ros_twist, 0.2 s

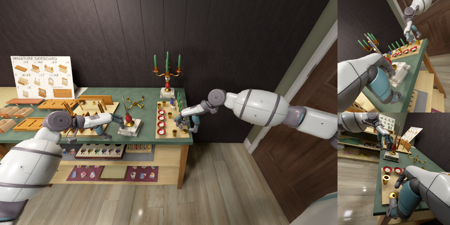R 632 -325 27, -16 23 -96, 75 67 3, 21, tips 25 29 133, 25 88 135, 9 54 93. L 769 41 44, 11 -31 -94, -30 89 -33, 61, tips 22 -17 153, 30 -99 155, 6 -99 154. Base. Head -24 40. Camera 219 -35 565, 70 -32 -64, -41 -91 0

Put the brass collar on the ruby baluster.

right_twist: {linear: {x: 0.000, y: 0.000, z: 0.000}, angular: {x: 0.00, y: 0.00, z: 0.00}}
right_gripper: {position: 0.021}
right_thumb: {thumb_x: 0.000, thumb_y: 0.000, thumb_z: 0.000}
right_index: {index_x: 0.000, index_y: 0.000, index_z: 0.000}
right_middle: {middle_x: 0.000, middle_y: 0.000, middle_z: 0.000}
left_twist: {linear: {x: 0.000, y: 0.000, z: 0.000}, angular: {x: 0.00, y: 0.00, z: 0.00}}
left_gripper: {position: 0.061}
left_thumb: {thumb_x: 0.000, thumb_y: 0.000, thumb_z: 0.000}
left_index: {index_x: 0.000, index_y: 0.000, index_z: 0.000}
left_middle: {middle_x: 0.000, middle_y: 0.000, middle_z: 0.000}
cmd_vel: {linear: {x: 0.000, y: 0.000}, angular: {z: 0.00}}
head: {pan: 0.00, tilt: 0.00}
